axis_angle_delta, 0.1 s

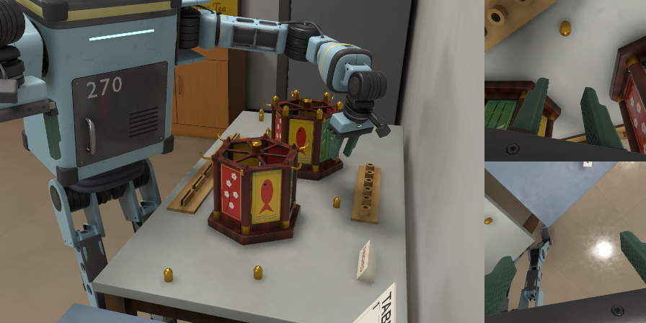R 412 -380 372, 0 0 -100, 0 -100 0, 110. L 461 406 167, -31 6 -95, -25 -97 2, 36. Base. Camera 1151 -609 690, -66 63 -42, 69 72 0

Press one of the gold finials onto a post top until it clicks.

right position: 0.0 0.0 0.0; rotation: 0.56 -0.69 -0.45 0.1
left position: 0.2 0.3 -6.0; rotation: 0.16 0.24 0.96 7.1
base: 0.0 0.0 0.0
